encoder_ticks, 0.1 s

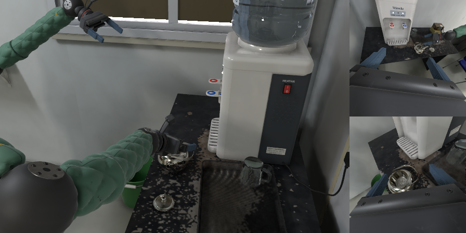R joints 68 63 -99 104 1 -23 -98, 847 -347 158, 81 30 -50, 35 -94 1, 110. L joints 39 34 -25 107 -102 65 -27, 835 127 421, 40 -80 -45, -91 -42 -5, 110. Torso joints 795. Camera 326 -1082 825, 48 70 -53, 82 -57 0
2823,2760,927,3228,2060,1782,938,110,2489,2431,1765,3268,893,2792,1737,110,795

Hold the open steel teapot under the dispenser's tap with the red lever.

2842,2754,905,3215,2080,1800,916,70,2489,2431,1765,3268,893,2792,1736,110,795
